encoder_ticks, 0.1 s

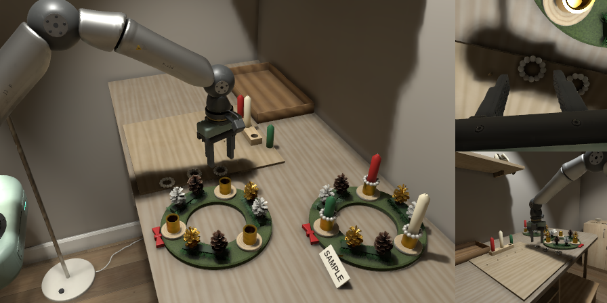R joints -19 45 -21 80 17 57 67, 646 63 943, 0 0 -100, -95 -31 0, 53. Torso joints 539. Camera 387 -767 1572, 26 78 -57, 94 -33 -1
1834,2565,1814,2962,2244,2699,2805,53,539

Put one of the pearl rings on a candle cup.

1835,2575,1817,2967,2247,2686,2803,53,539
